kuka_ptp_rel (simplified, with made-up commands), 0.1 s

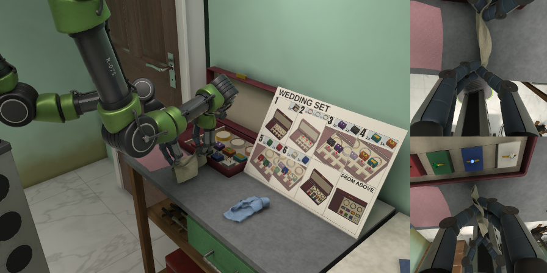R joints 10 6 89 41 -94 107, 491 -220 879, -15 6 -99, -36 -93 0, 0, tips 0 -5 147, 12 6 148, -12 6 147. L joints -47 8 87 33 -70 107, 394 -183 887, 19 -7 -98, -36 -93 0, 0, tips 0 5 147, 12 -6 148, -12 -7 148. Torso joints 734. Camera -424 -798 1514, 75 46 -47, 51 -86 -4

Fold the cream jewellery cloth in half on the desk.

R: PTP_REL {A1 -0.87, A2 0.29, A3 -0.35, A4 -0.06, A5 0.61, A6 0.62}
R: GRIP(0.1)
L: PTP_REL {A1 0.82, A2 -0.29, A3 0.33, A4 0.35, A5 -0.82, A6 -0.50}
L: GRIP(0.2)
